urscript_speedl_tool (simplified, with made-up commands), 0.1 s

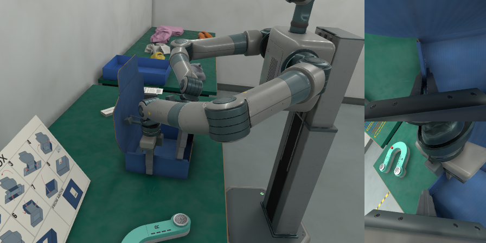R 35 614 847, -11 85 -52, -43 43 80, 0. L -71 692 854, 0 100 0, 12 0 99, 9. Base. Camera 715, 4 48 87, 100 -8 0

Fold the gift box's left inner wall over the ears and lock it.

right: speedl(in_tool([-0.031, 0.025, 0.044, 0.00, 0.00, 0.00]), a=5)
right: rq_move(255)
left: speedl(in_tool([-0.003, 0.003, 0.016, 0.00, 0.00, 0.00]), a=5)
left: rq_move(239)
set_base([0.000, 0.000, 0.00])
